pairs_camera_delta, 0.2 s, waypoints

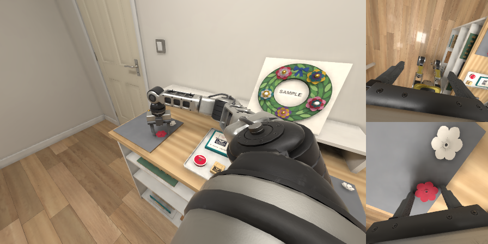R -114 55 654, 0 82 58, 99 -9 13, 66. L -349 31 45, 0 82 58, 56 -48 68, 110. Base. Head -56 35. Camera 446, 0 -82 -57

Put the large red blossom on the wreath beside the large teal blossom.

R: position x=+1 y=+0 z=+0 grip=-3 | base forward=+0 left=+0 turn_left=+0.0 | head pan=+0.1 tilt=+0.0
